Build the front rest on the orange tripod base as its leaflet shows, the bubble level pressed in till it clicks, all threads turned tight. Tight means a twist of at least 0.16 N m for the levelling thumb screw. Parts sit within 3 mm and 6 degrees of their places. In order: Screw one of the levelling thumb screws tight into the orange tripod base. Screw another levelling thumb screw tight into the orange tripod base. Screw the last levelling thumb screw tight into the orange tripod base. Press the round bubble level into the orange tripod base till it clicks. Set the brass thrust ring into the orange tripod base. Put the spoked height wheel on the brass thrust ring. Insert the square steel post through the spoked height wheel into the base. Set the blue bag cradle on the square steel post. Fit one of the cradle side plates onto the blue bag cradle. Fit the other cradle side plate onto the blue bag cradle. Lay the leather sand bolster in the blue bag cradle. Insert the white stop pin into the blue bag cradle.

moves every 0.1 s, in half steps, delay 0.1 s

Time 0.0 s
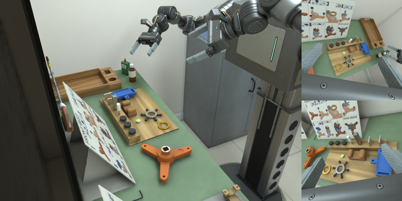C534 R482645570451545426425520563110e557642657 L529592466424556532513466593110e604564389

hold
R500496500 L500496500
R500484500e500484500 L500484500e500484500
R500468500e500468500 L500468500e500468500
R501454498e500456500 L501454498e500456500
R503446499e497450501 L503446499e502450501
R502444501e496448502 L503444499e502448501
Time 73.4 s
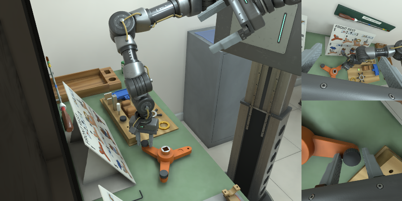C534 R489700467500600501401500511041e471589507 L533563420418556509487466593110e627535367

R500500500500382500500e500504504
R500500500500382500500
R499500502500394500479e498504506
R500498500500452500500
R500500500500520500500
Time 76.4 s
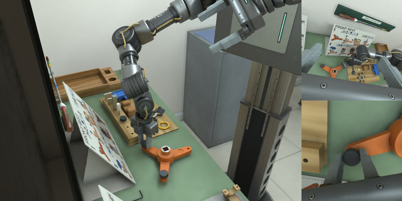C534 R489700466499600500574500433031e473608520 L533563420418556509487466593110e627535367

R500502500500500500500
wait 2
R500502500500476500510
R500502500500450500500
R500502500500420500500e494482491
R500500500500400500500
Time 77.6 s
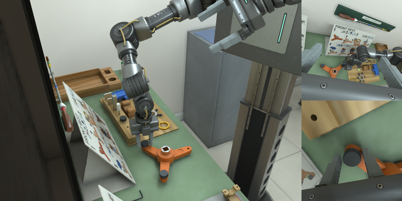C534 R489700466500600499594500535041e471602517 L533563420418556509487466593110e627535367

R500500500500390500500e497476482
R503500499500390500500
R500498500500390500500
R500500500500390500500
R500500500500390500500e500474481
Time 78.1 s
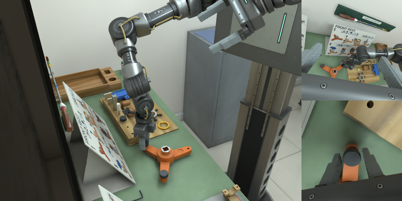C534 R489700466501600500524500597041e470596513 L533563420418556509487466593110e627535367

R500500500500390500500
R502500501500388500500
R502500501500390500500
R500498500500390500500e501490491
R500498500500390500500
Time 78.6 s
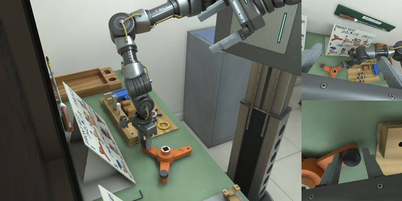C534 R490701466501600501432500573041e471590508 L533563420418556509487466593110e627535367

R499500502498388499500e500500500
R500500500498390499500e500504504
R499500502500402500479e500506504
R500500500500456500500
R500500500500520500500
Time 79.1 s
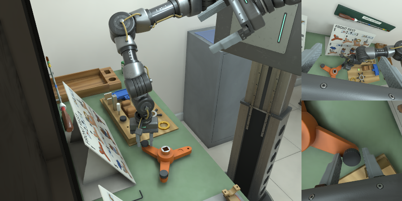C534 R489700467500600501401500487041e471590508 L533563420418556509487466593110e627535367

R500500500500572500500
R500500500500598500500
R500500500500610500500
R500500500500612500500
R500500500500612500500
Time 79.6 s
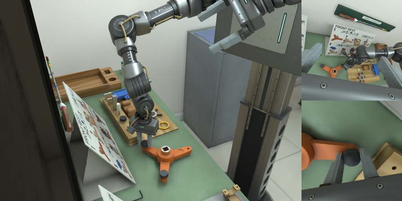C534 R489700466501600501406500533031e470595512 L533563420418556509487466593110e627535367

R500500500500610500500
R500500500500610500500e501518513
R500500500500612500500
R500500500500610500500
R500500500500610500500
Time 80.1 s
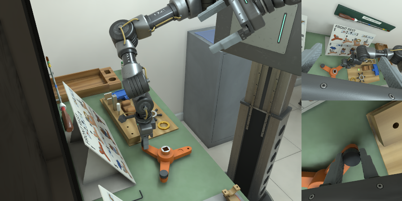C534 R489701466501600500485500599031e471600516 L533563420418556509487466593110e627535367

R500500500500612500500
R500500500500608500500e504516509
R500500500500586500500
R500500500500562500500
R500498500500552500500
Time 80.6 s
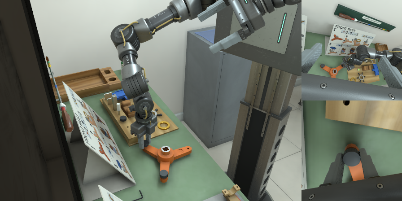C534 R489701466500600499569500572031e472605519 L533563420418556509487466593110e627535367

R500498500500550500500
R500498500500550500500
R500498500500548500500
R500498500500548500500
R500498500500548500500
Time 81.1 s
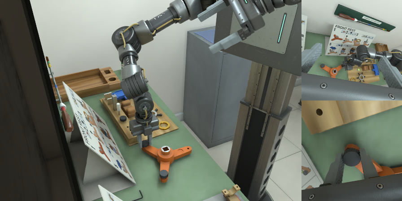C534 R489701466500600499594500535031e473608520 L533563420418556509487466593110e627535367

R500498500500550500500e500500500
R500498500500548500500e496488495
R500500500500486500500e500502500
hold
hold
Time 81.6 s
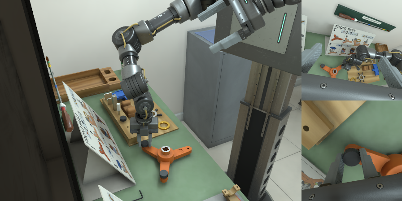C534 R489701466500600499600500507031e473608520 L533563420418556509487466593110e627535367

hold
hold
R500500500500498500513
hold
hold
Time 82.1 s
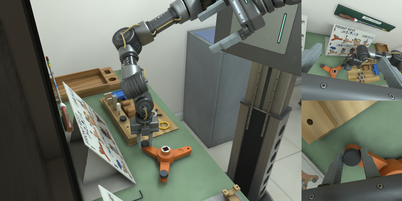C534 R489701466500600499599500515042e473609520 L533563420418556509487466593110e627535367

hold
R502498501
hold
R500494500e496486495
R500482500e490472494
R497468505500496500500e485462498
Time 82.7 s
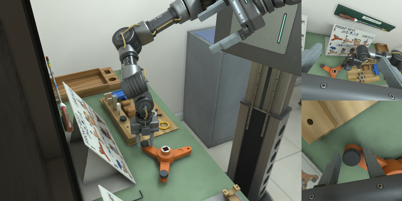C534 R489700466500600499599500516044e473608520 L533563420418556509487466593110e627535367

R488456519500484500500e476448511
R480454532500474500500e474448526
R472464544500466500500
R469476549501462498500
R466482549501460498500
